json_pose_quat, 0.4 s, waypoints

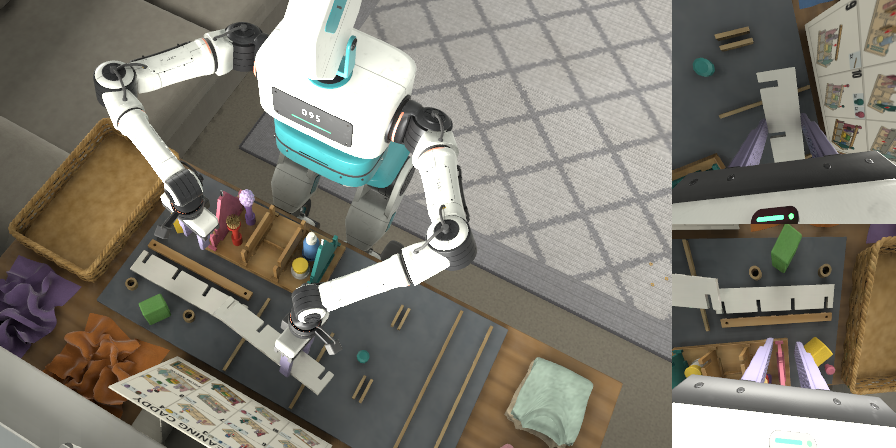R 448 -139 145, -1 -7 -100, -19 -98 8, 40. L 573 201 80, 21 -3 -98, 97 -13 22, 59. Base. Camera 904 443 1583, -40 -20 -89, -49 87 3
{"right": {"position": [0.448, -0.139, 0.145], "rotation": [0.038, 0.995, -0.093, -0.003], "gripper": 0.040}, "left": {"position": [0.573, 0.201, 0.080], "rotation": [0.082, 0.750, 0.653, 0.071], "gripper": 0.059}, "base": [0.000, 0.000, 0.000]}

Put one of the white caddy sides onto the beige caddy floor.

{"right": {"position": [0.430, -0.092, 0.175], "rotation": [0.119, 0.932, -0.339, -0.045]}, "left": {"position": [0.510, 0.171, 0.150], "rotation": [0.244, 0.823, 0.494, 0.141], "gripper": 0.047}}
